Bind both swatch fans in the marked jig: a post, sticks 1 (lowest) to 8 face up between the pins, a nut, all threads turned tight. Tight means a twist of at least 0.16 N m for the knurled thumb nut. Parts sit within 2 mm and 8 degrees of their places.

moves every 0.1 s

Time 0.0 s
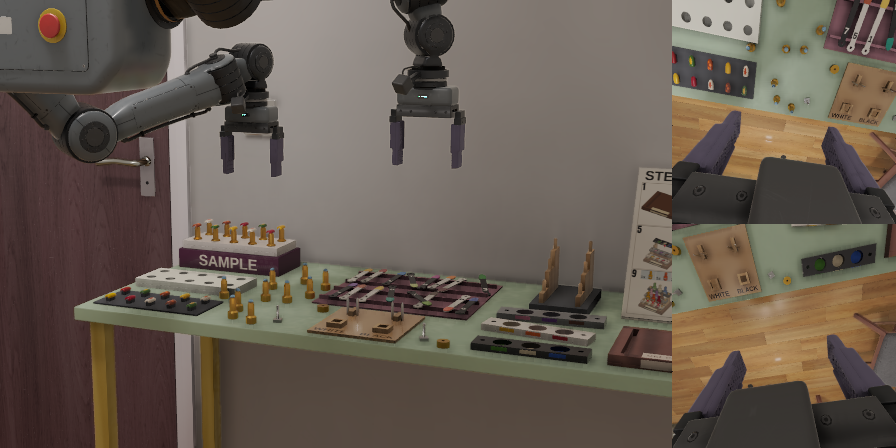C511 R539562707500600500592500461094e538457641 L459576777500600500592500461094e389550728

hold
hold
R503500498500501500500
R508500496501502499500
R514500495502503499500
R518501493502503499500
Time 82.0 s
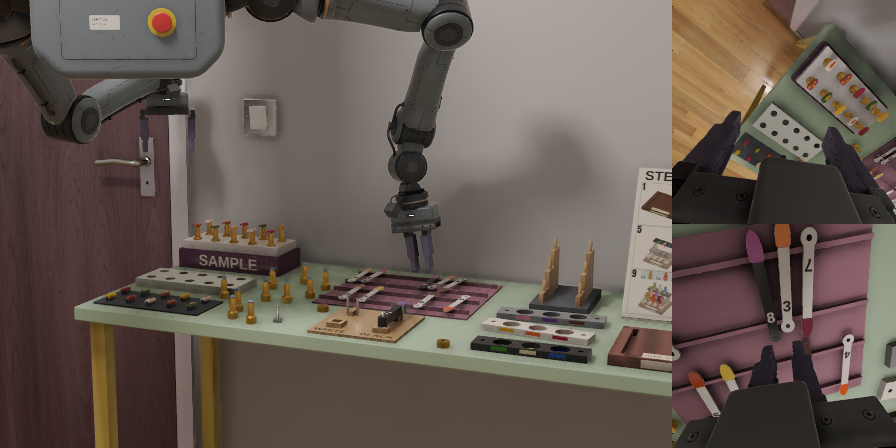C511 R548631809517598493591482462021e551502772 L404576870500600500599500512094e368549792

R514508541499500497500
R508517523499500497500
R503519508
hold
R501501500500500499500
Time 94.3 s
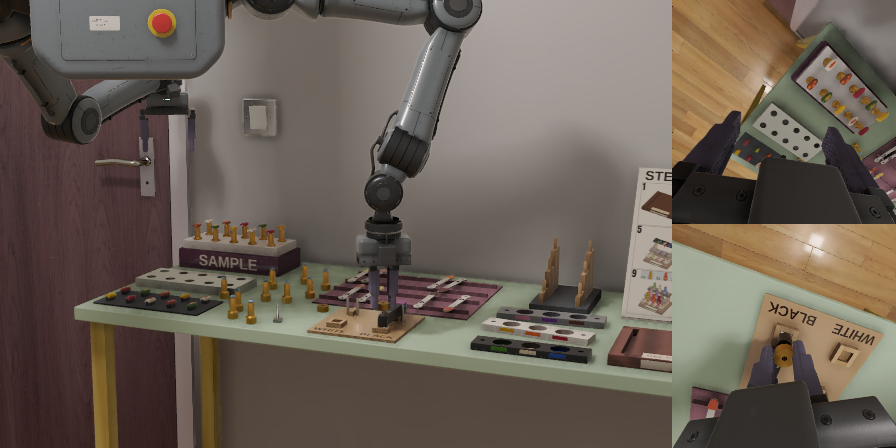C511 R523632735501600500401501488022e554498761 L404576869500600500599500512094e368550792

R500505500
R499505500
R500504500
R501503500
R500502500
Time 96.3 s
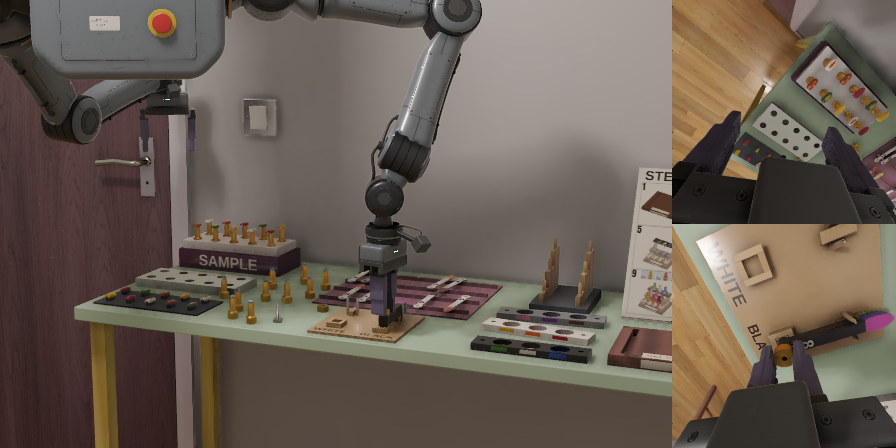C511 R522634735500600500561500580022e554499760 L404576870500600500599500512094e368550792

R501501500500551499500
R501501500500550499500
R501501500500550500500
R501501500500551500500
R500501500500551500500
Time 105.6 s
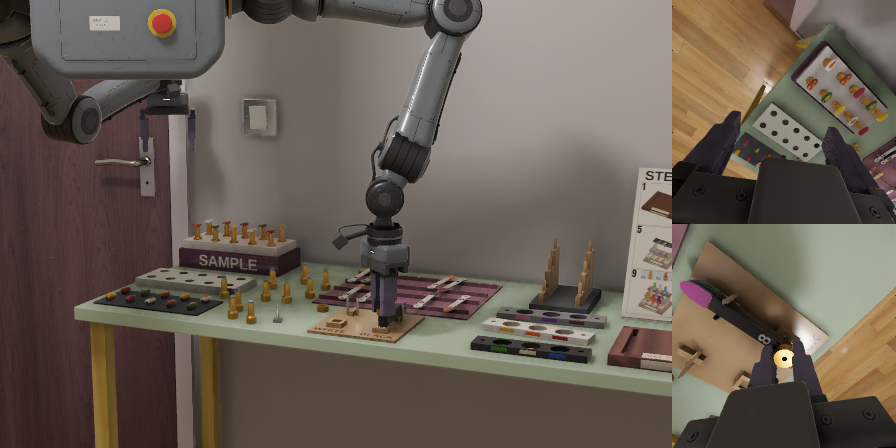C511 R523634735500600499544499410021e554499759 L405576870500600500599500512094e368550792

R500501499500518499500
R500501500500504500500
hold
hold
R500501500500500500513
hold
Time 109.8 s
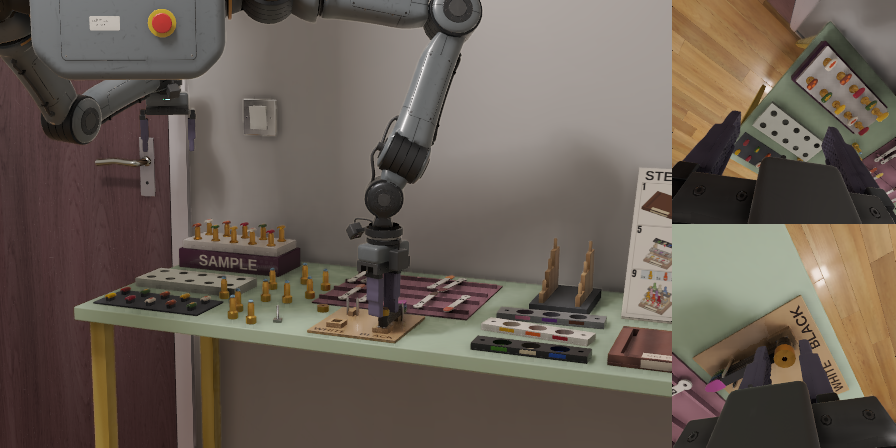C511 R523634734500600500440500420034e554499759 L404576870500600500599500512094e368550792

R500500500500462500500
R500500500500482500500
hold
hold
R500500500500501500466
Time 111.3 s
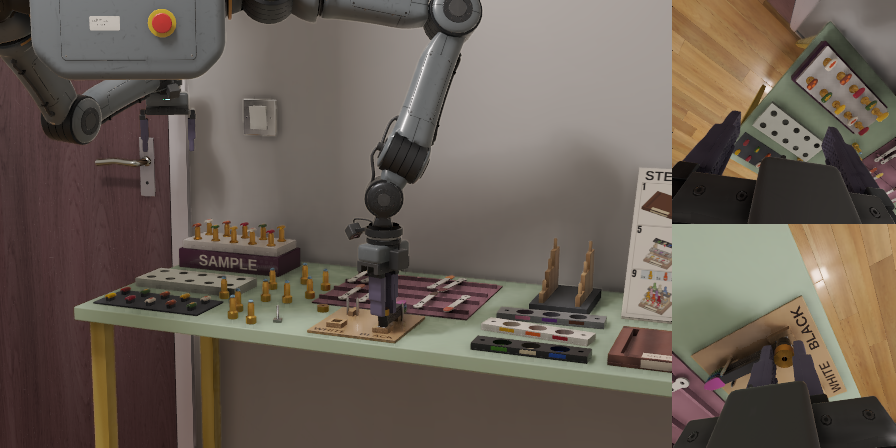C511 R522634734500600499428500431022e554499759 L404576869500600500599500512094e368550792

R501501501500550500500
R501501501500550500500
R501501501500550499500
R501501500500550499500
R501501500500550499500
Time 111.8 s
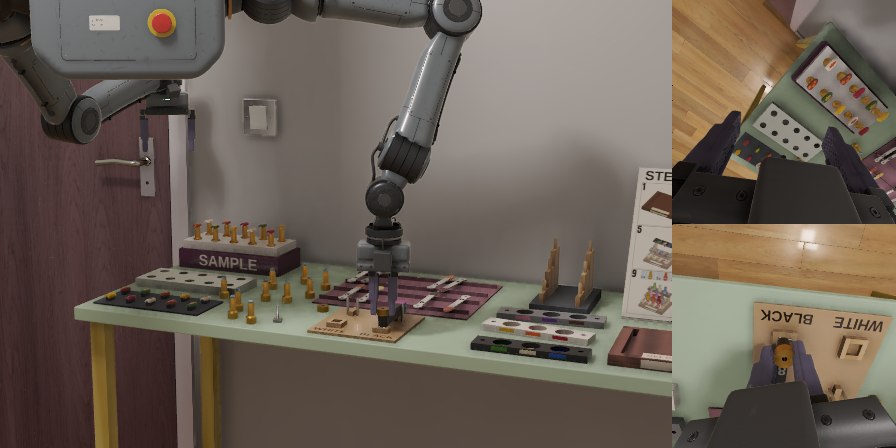C511 R522635734499600499402500520022e554499759 L404576869500600500599500512094e368550792

R501501500500550499500
R501501500500550499500
R502501500500551499500
R502501500500550499500
R502501500500550499500
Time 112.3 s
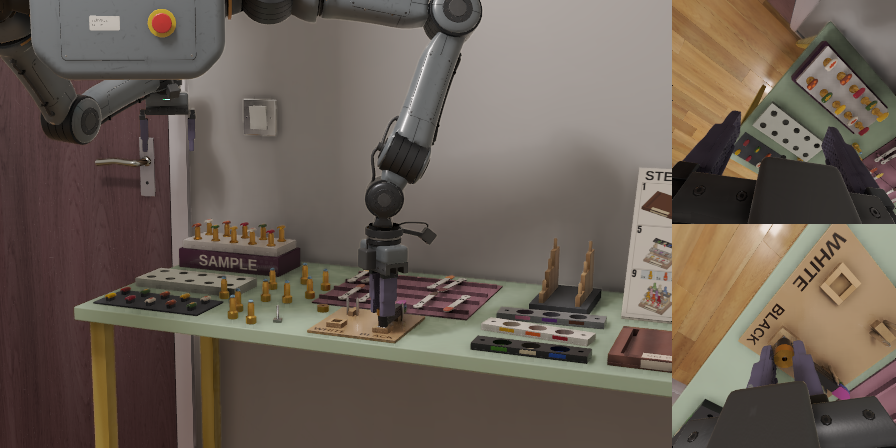C511 R522635734500600500461500592022e554499759 L404576870500600500599500512094e368550792

R502501500499550499500
R502501500499550499500
R502501499500550499500
R502501499500550499500
R501501499499550499500
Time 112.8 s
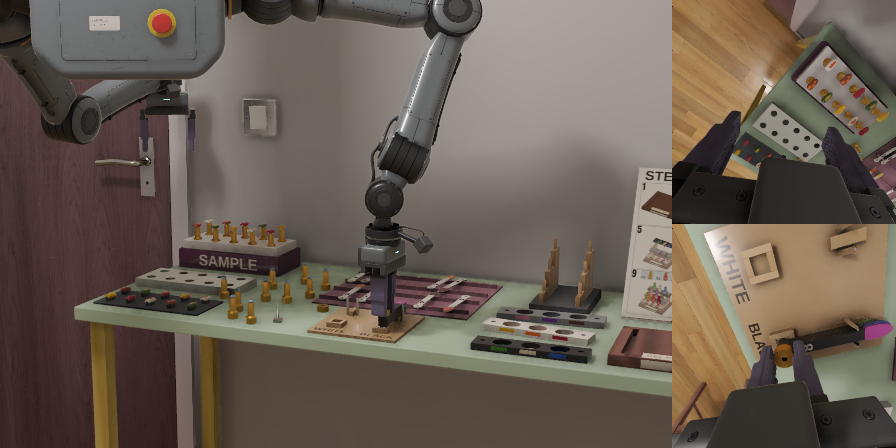C511 R522635735500600500545500589022e554499759 L404576870500600500599500512094e368550792

R501501499499550499500
R501501499500550499500
R501501499500550500500
R501501499500550500500
R501501499500550500500
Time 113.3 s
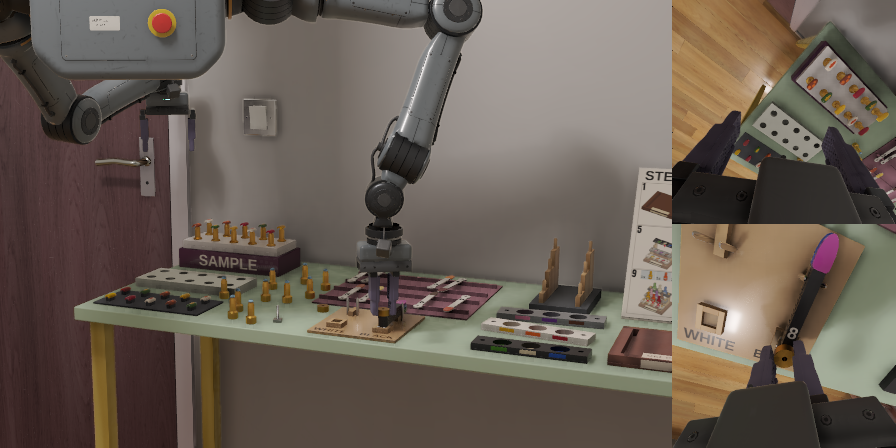C511 R522635735500600500600500504022e554499758 L404576870500600500599500512094e368550792

R501501499500550500500
R501501499499550500500
R500501499499550499500
R500501499500550499500
R500500499500550500500
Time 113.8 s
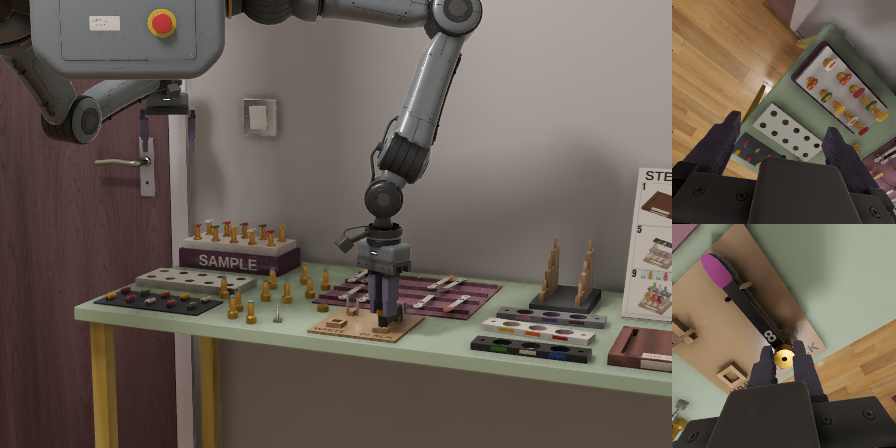C511 R523635735501600499560499420022e554499758 L405576870500600500599500512094e368550792

R500500499500547500500
R500501500500529500500
hold
R500500500500501500500
hold
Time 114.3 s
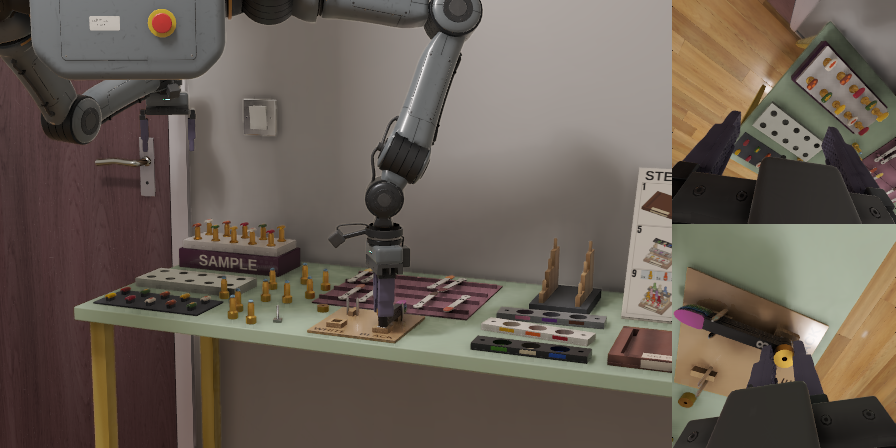C511 R523635734500600499519499402022e554499758 L404576870500600500599500512094e368550792

R500500500500500500512
hold
hold
hold
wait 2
R500501500500496500500
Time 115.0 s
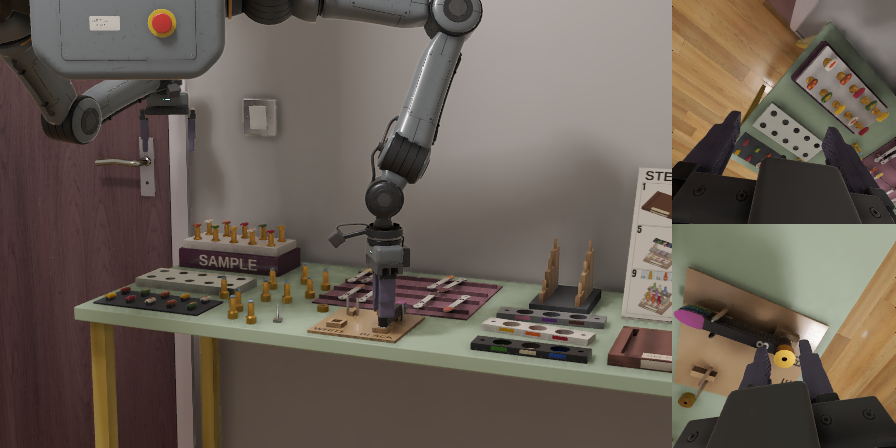C511 R523635734500600499519499402034e554499758 L404576870500600500599500512094e368550792

R500501500500479500500
R500500500500460500500
R500499500500451500500
R500500500500450500500
R500500500500450500500
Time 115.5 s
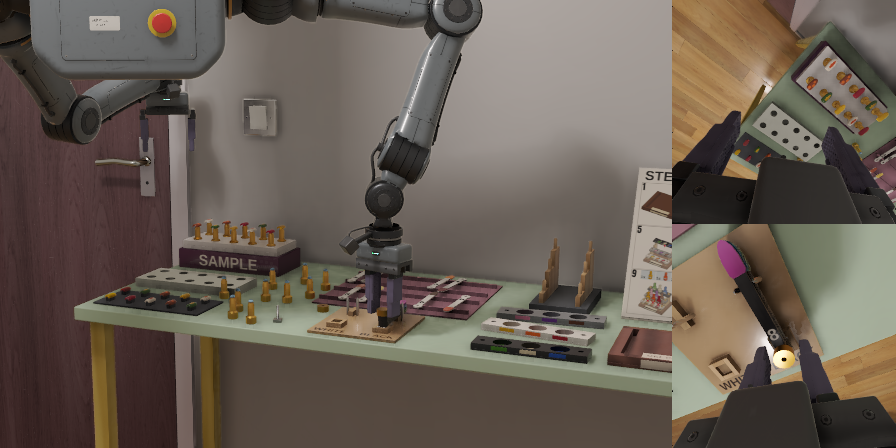C511 R523635735500600500584499446034e554499758 L405576870500600500599500512094e368550792

R500500499500450500500
R500500500500450500500
R500500500500450500500
R500500500500450500500
R500500500500450500500
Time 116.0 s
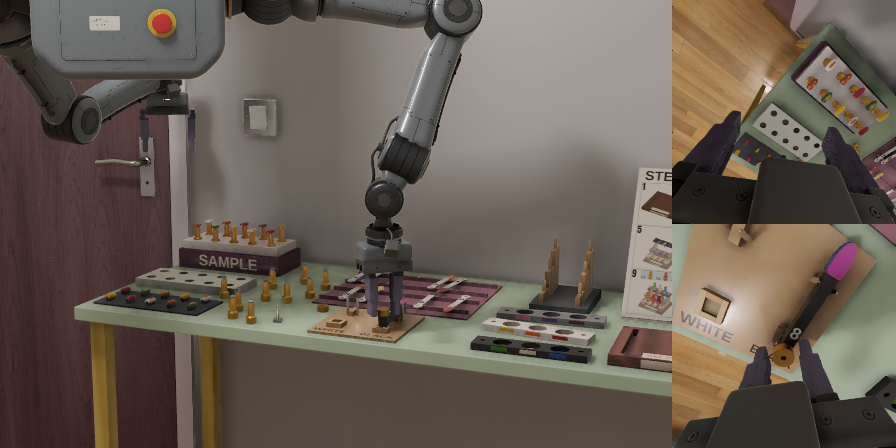C511 R523635734500600500592500539034e554499758 L404576869500600500599500512094e368550792

R500500500499450500500
R500500500499450500500
R500500500500450500500
R500500500500450500500
R500500500500450500500
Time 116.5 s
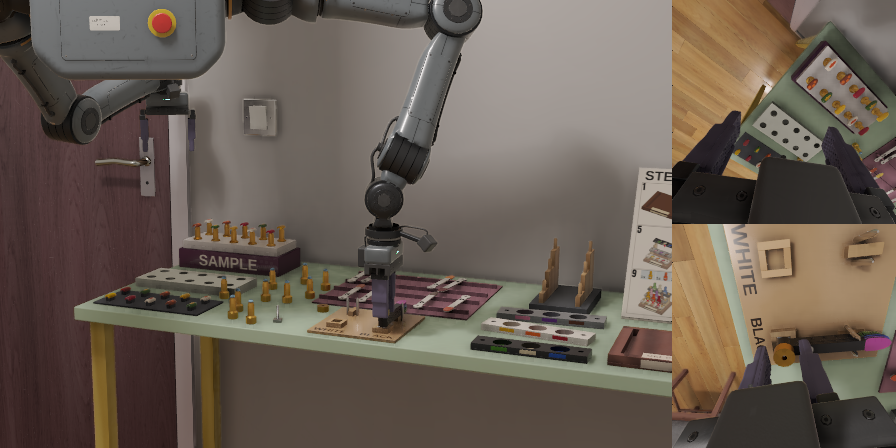C511 R523635734501600499521501598034e554499758 L404576869500600500599500512094e368550792

R500500500500450500500
R500500500500450500500
R500500500500450500500
R500500500500450501500
R500500500500450501500
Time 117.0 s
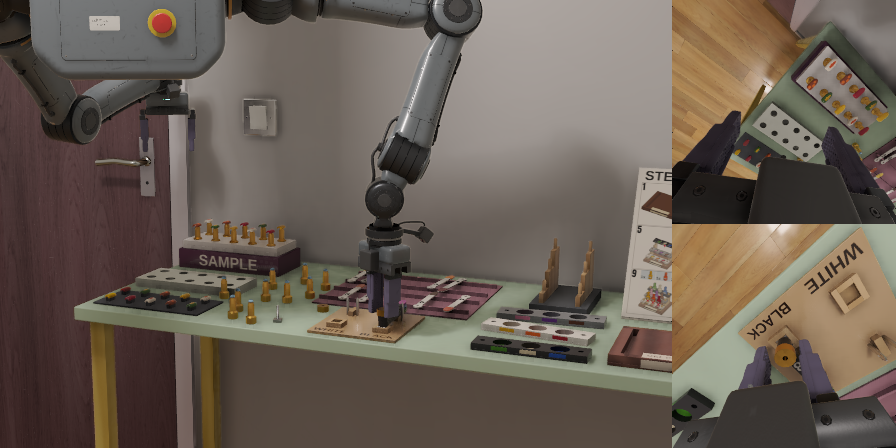C511 R523635734500600499439501579034e554499758 L404576869500600500599500512094e368550792

R500500500500450500500
R500500500500450500500
R500500500500450500500
R500500500500450500500
R500500500500450500500
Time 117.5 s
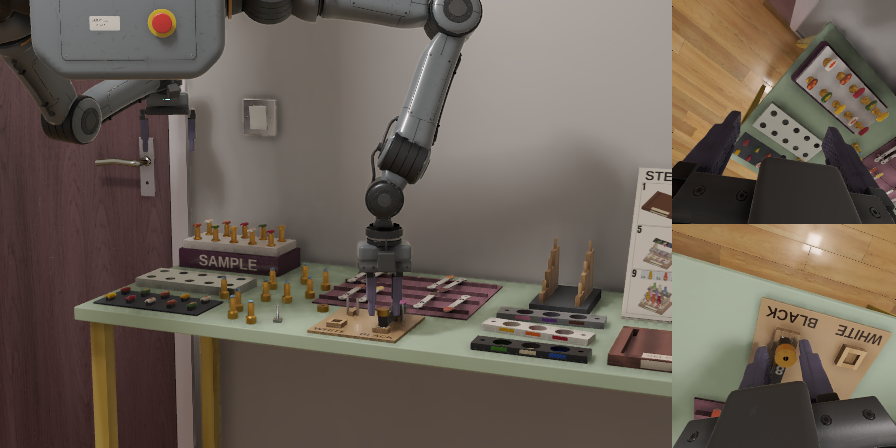C511 R523635734500600499400500494034e554499759 L405576870500600500599500512094e368550792

R500500500500450500500
R500500500500450500500
R500500500500450500500
R500499500500450500500
R500499500500454500500
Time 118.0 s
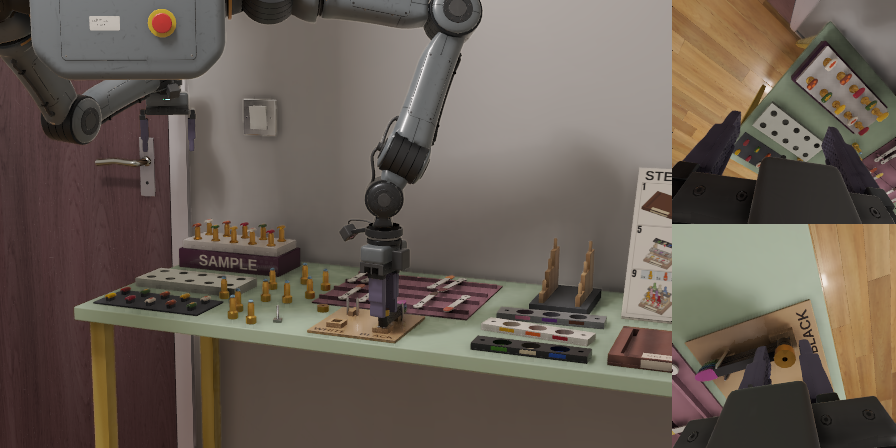C511 R523634734501600500456500410034e554499759 L404576869500600500599500512094e368550792

R500500500500472500500
R500501500499490500500
hold
hold
R500499500500501500466
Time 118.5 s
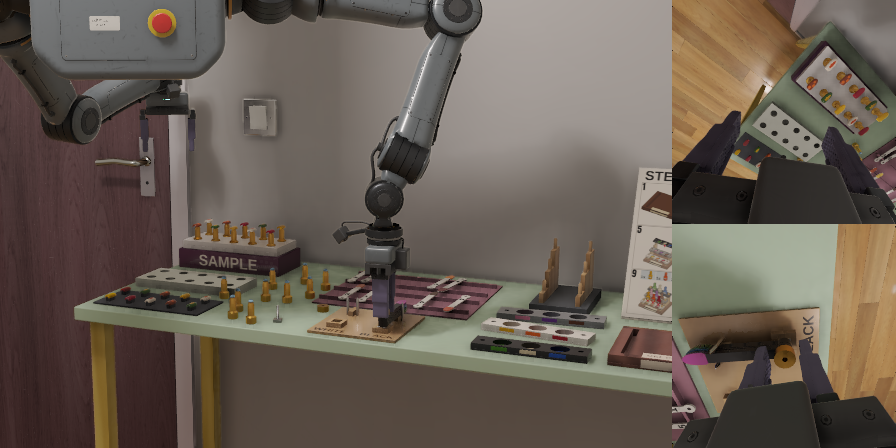C511 R523635734501600499471499404034e554499759 L404576870500600500599500512094e368550792

hold
hold
hold
hold
hold
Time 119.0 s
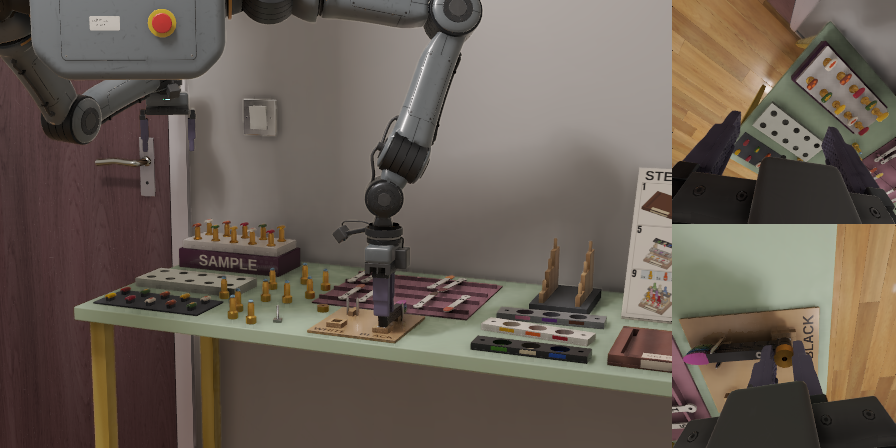C511 R523634734501600499471499404021e554499759 L404576870500600500599500512094e368550792

R500501500500503500500
R500501500500522500500
R500501500500542500500
R500501500501550500500
R500501500501552500500
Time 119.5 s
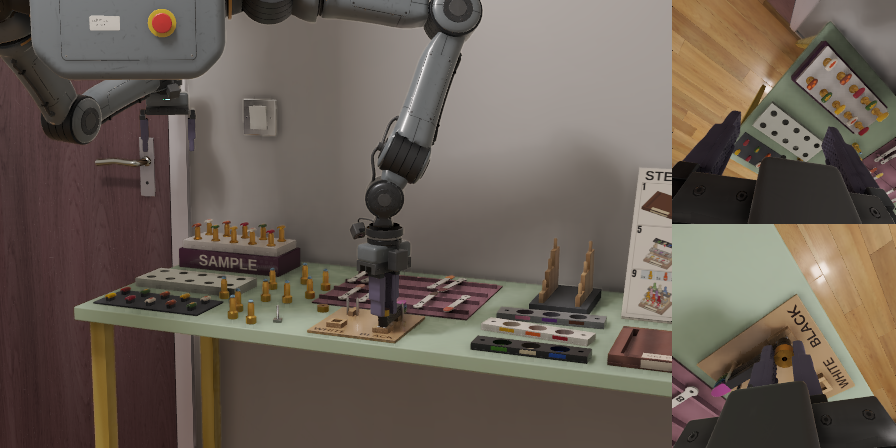C511 R523635734500600500420500440021e554499759 L404576869500600500599500512094e368550792

R500501500500552500500
R500501501500552500500
R500501501500552499500
R500501501500552499500
R501501501500552500500
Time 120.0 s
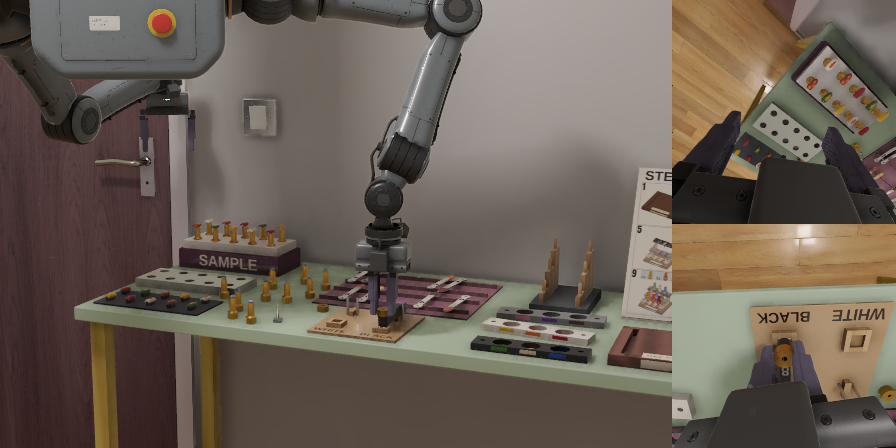C511 R522635734500600499406500534021e554499759 L404576869500600500599500512094e368550792

R501501501501552500500
R501501501500552499500
R501501501500552499500
R502501501500552499500
R502501500500552499500
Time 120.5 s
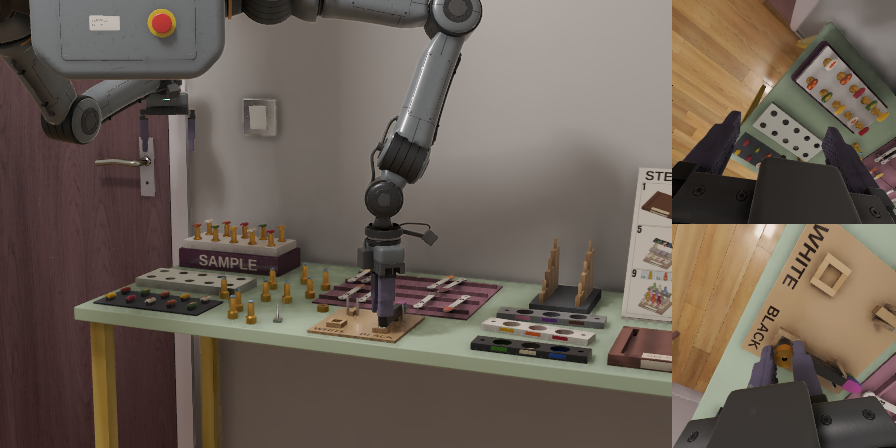C511 R522635734500600499468501595021e554499758 L404576869500600500599500512094e368550792

R502501500500552499500
R502501500500552499500
R502501500500552499500
R502501500500552499500
R502501499500552499500
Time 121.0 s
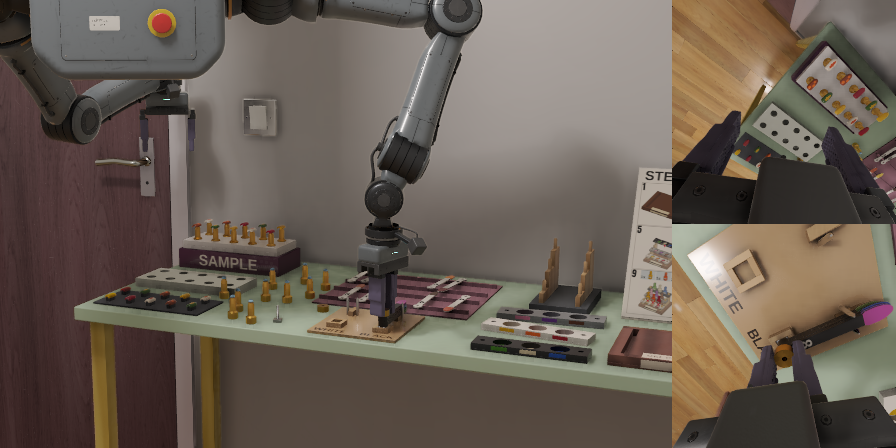C511 R522635735500600500570500572021e554499758 L404576870500600500599500512094e368550792

R502501499500552499500
R502501499499552499500
R502501499499552499500
R502501499500552499500
R501501499500552499500
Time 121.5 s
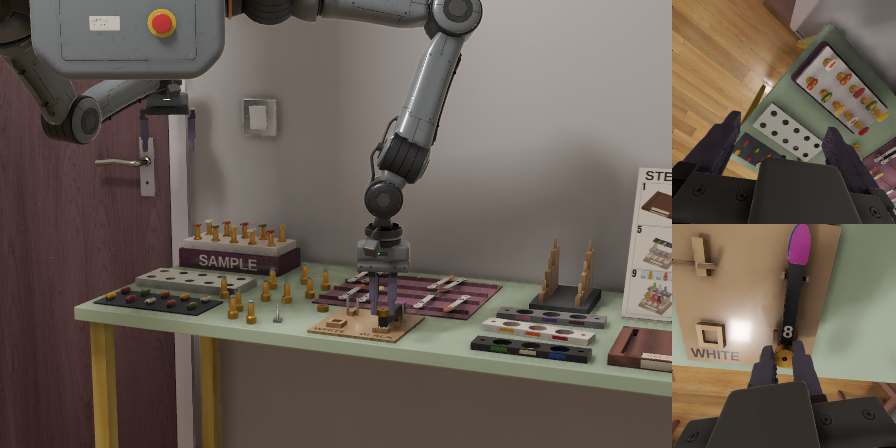C511 R522635735500600500598500480021e554499758 L404576870500600500599500512094e368550792

R501501498499551500500
R501501498499552500500
R501501499499552500500
R501501499500548500500
R500501499500530500500
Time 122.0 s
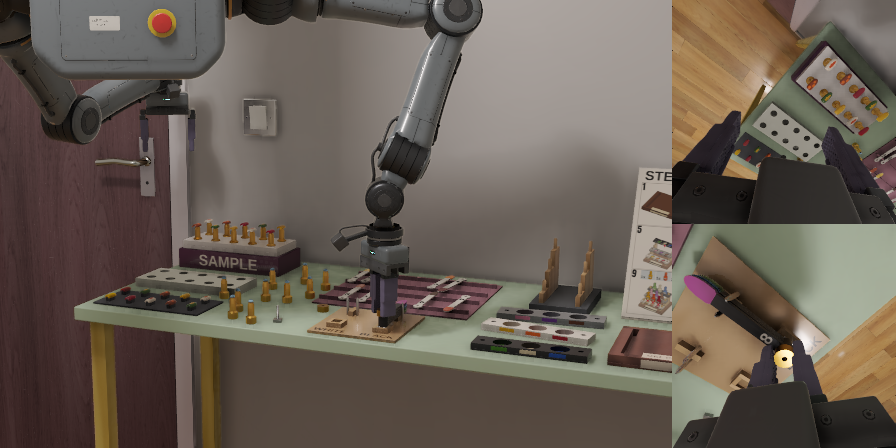C511 R523635735500600500544500410021e554499758 L404576870500600500599500512094e368550792

R500501499499511500500
hold
hold
R500501499499500500513
hold
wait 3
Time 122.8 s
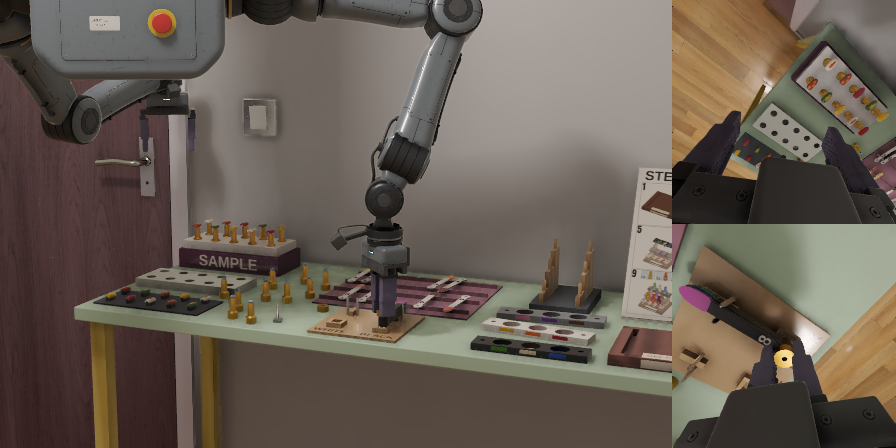C511 R523635735500600500539500408021e554499758 L405576870500600500599500512094e368550792

hold
hold
hold
R500500500500496500500
R500500500500480500500
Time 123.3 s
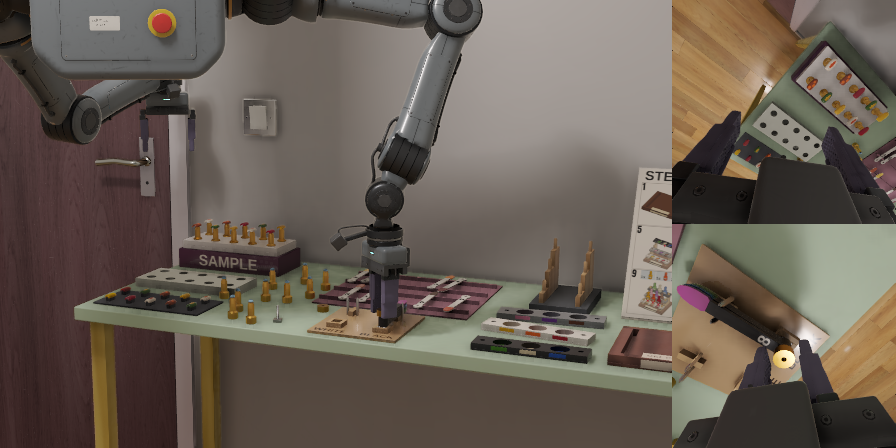C511 R523635734500600499542499409034e554499758 L404576870500600500599500512094e368550792

R500500500500464500500
R500500500500456500500
R500499500500455500500
R500499500500455500500
R500500500500455500500
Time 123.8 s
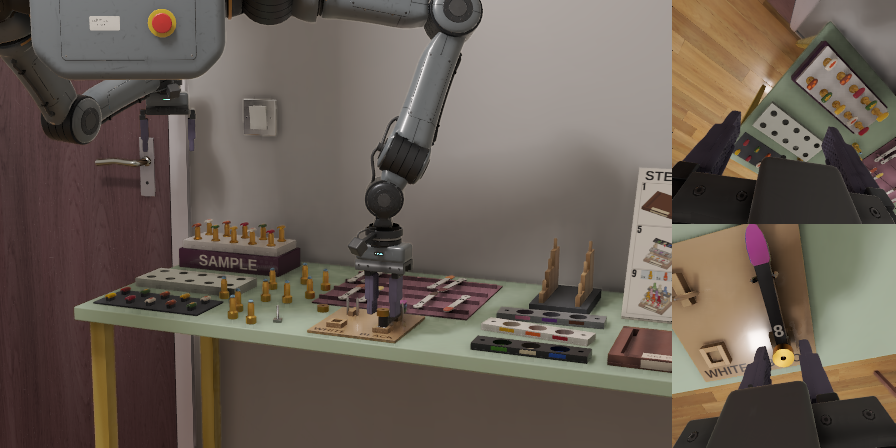C511 R523635734500600499591499458034e554499758 L404576869500600500599500512094e368550792

R500500500500455500500
R500500500500455500500
R500500500500455500500
R500500500500455500500
R500500500500455500500
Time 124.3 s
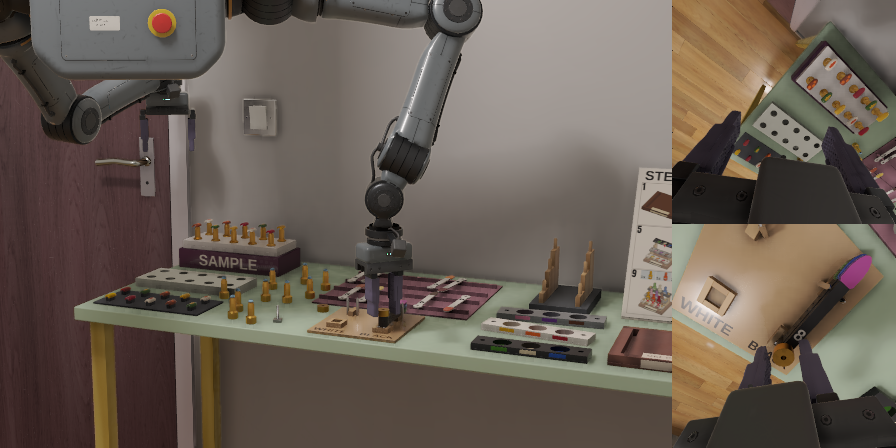C511 R523635734500600500590500543034e554499758 L404576870500600500599500512094e368550792

R500500500500458500500
R500500500500474500500
hold
R500500500500499500500
hold
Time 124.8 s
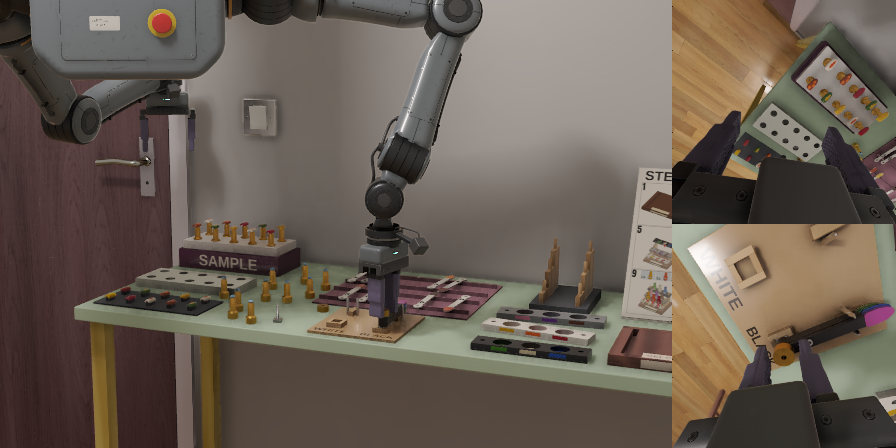C511 R523635734500600500559500581034e554499758 L404576870500600500599500512094e368550792

R500500500500500500466
hold
hold
hold
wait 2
R500500500500503500500
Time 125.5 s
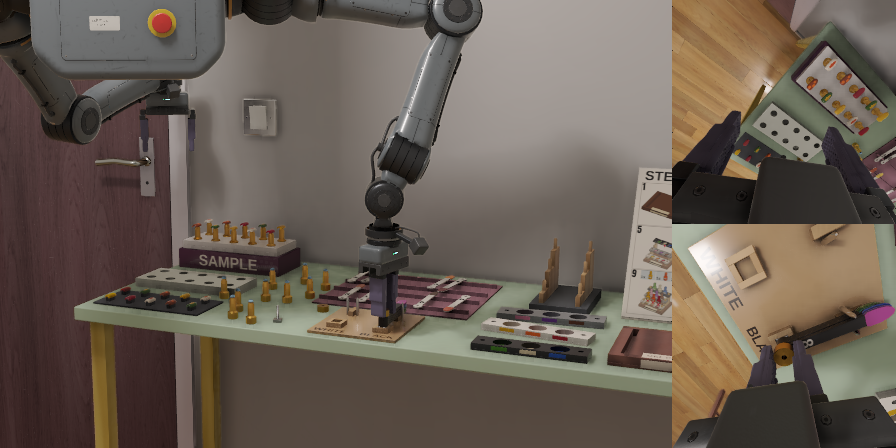C511 R523635734500600500559500581022e554499758 L404576869500600500599500512094e368550792

R500500500500518500500
R500500500500535500500
R500500500500541500500
R501500501500542500500
R501501501500543500500
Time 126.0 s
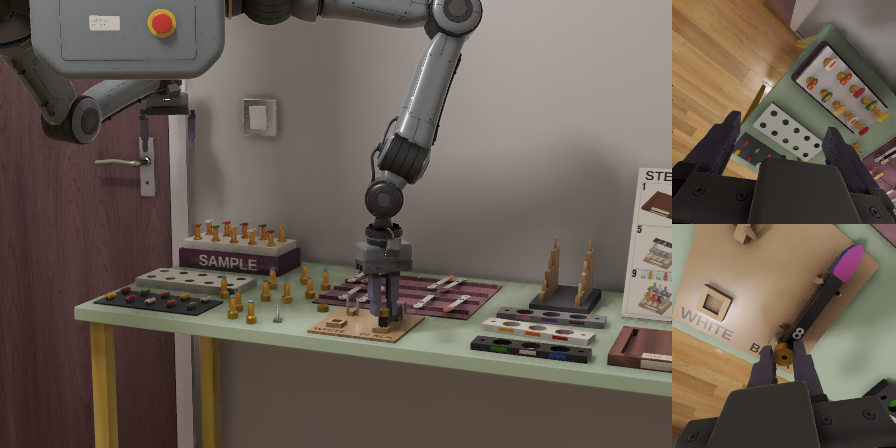C511 R522635734500600499597500525022e554499758 L404576869500600500599500512094e368550792

R501501501500543500500
R501501501500543499500
R501501501500540499500
R501501501500525500500
R501500500500485500500
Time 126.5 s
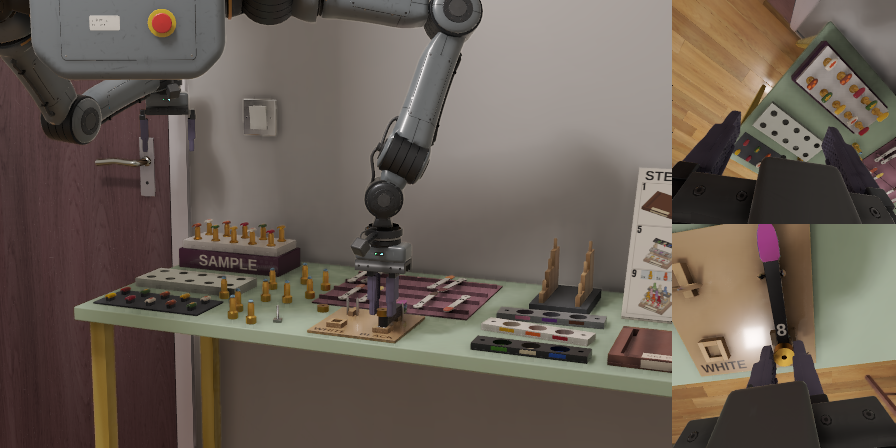C511 R522635734500600499595500469022e554499758 L404576869500600500599500512094e368550792

hold
R500500500
hold
hold
R500500500500515500500
R500500500500530500500
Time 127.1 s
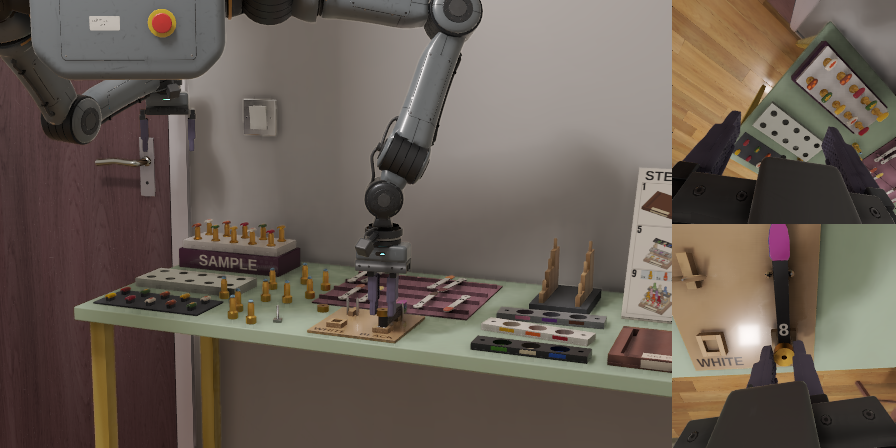C511 R522635734500600499595500468022e554499758 L404576870500600500599500512094e368550792

R500500500500536499500
R501500500500535499500
R501500500500522500500
R501500500500509500500
hold
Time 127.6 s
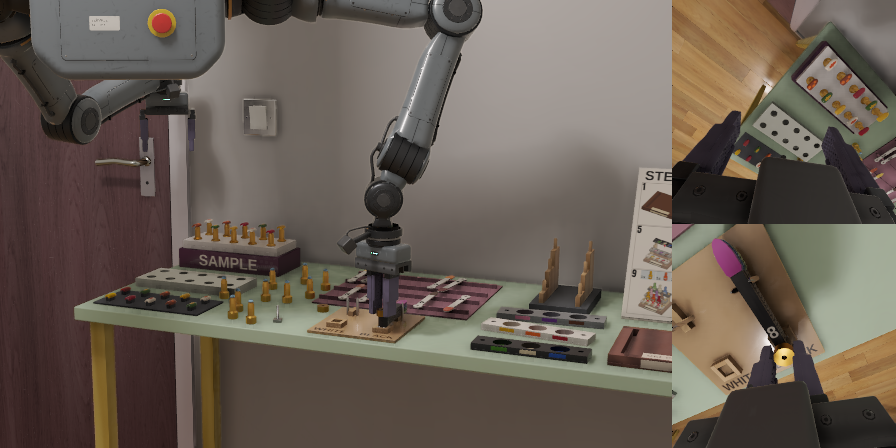C511 R522635734500600499576499435022e554499758 L404576870500600500599500512094e368550792

hold
R501500500500501500511
hold
hold
hold
R499499500
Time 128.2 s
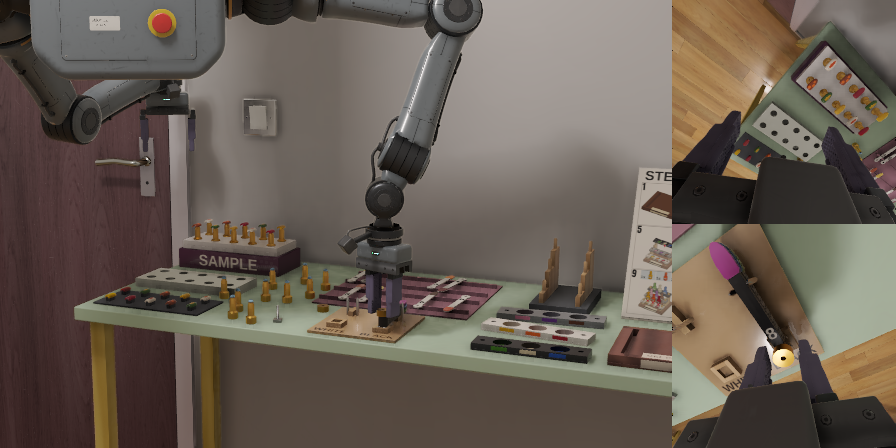C511 R522635734500600499575499434033e554499758 L405576869500600500599500512094e368550792

R499494500
R498488501
R488489505500496500500
R476494511500490500500
R464498516500487500500
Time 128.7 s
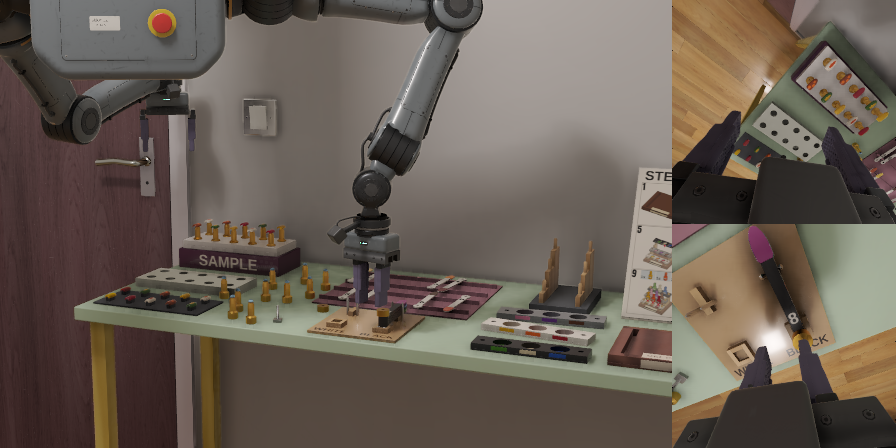C511 R517631737500600499580499440033e554497760 L405576869500600500599500512094e368550792

R457499519500485500500
R455500520500484500500
R455500520500484500500
R455500520500484500500
R455500521501484500500
